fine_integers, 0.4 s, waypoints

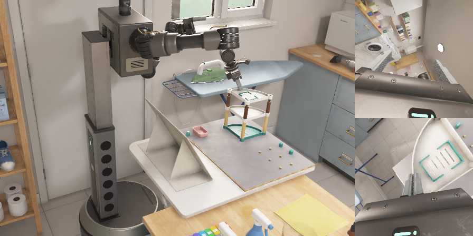R 563 -361 1151, 40 -17 -90, -36 -93 1, 3. L 522 -29 1398, 76 -62 20, -46 -29 84, 110. Base. Camera -623 -1908 2010, 41 77 -48, 89 -44 4
56254,-36074,115101,29246,-5387,6648,256,52153,-2889,139762,14516,2508,11827,11000,0,0,0

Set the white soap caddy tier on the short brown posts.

56186,-36042,113215,29227,-5372,6680,0,52130,-2886,139783,14516,2504,11829,11000,-2,-1,-2
